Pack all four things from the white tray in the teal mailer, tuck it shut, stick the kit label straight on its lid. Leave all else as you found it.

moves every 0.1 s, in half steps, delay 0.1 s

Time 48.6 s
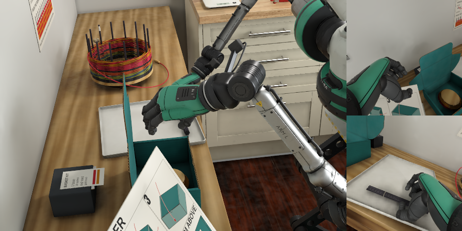C531 R493705604488591460403481485020t517522606i517571608m506544574r490540566l479539559e577608650 L488626457475587543595531493039t515480624i521427625m504427625r488426622l473424609e577655418

hold
hold
R500518492500498500500
R500532484500496500500
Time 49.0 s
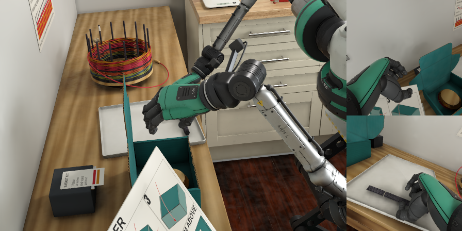C531 R493705605488591460403481485020t517522606i517571608m506544574r490540566l479539559e576607649 L489626457475587543595531493039t515480624i521427625m504427625r488426622l473424609e578655418

R496532486
R486518492
R484518498
R490524500
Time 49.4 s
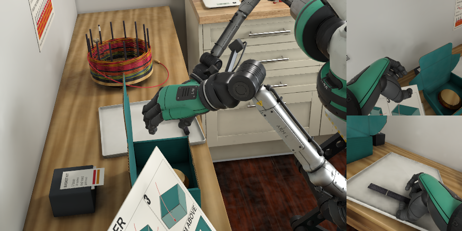C531 R491711602489591460403481483020t517522606i517571608m506544574r490540566l479539559e575613650 L489626457475587543595531493039t515480624i521427625m504427625r488426622l473424609e577655418

R496522502
hold
R500506502
hold
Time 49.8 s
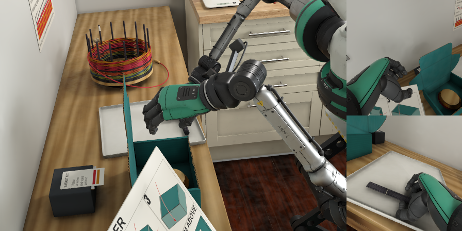C531 R490713602489591460403481483020t518523606i517571608m506544574r490540566l479539559e572615649 L489626457475587543595531493039t515480624i521427625m504427625r488426622l473424609e577655418

hold
Rt500504501i501495500
hold
Ri501495500
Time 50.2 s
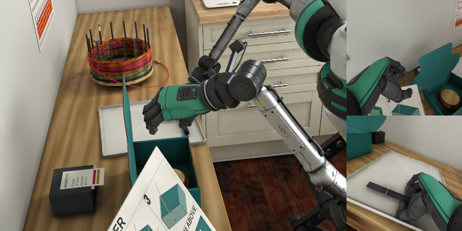C531 R490713602489591460403481483018t518523606i517569608m506544574r490540566l479539559e572615649 L489626457475587543595531493039t515480624i521427625m504427625r488426622l473424609e578655418

Rt499499501i501495500
Rt499498500i501495500
Ri500495500
Ri500495500
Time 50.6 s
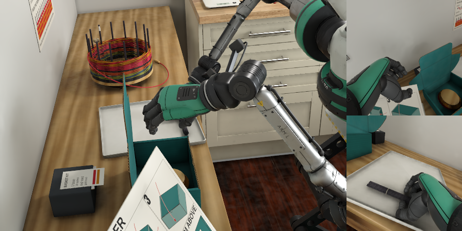C531 R490713602489591460403481483015t518523606i518563608m506544574r490540566l479539559e572615650 L489626457475587543595531493039t515480624i521427625m504427625r488426622l473424609e578655418

Ri500495500
Ri501495500
Ri501495500
Ri501495500
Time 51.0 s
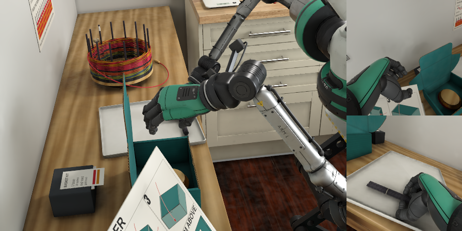C531 R490713602489591460403481483012t518523606i519557608m507544574r490540566l479539559e572615650 L489626457475587543595531493039t515480624i521427625m504427625r488426622l473424609e578655418

Ri500499500
Rt499503500i500498498m500500499r500500499l500500499
Rt499504500i500497498m500500497r500500497l500500497
Rl501500497
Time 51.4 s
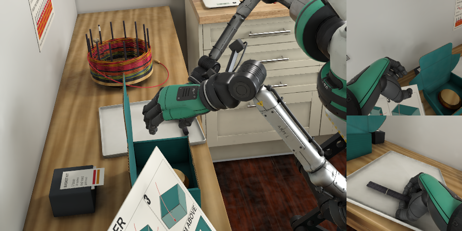C531 R490713602489591460403481483010t518524606i519554607m507544574r490540565l479539559e572615650 L489626457475587543595531493039t515480624i521427625m504427625r488426622l473424609e577655418

Rt499503500i501496499m500500497r500500497
Ri501495498m500500497r500500497l501501498
Rm500500497l500500498
Rt499502499m500500497r500500497l500500498
Rm500500497r500501498l500500498
Re512520510
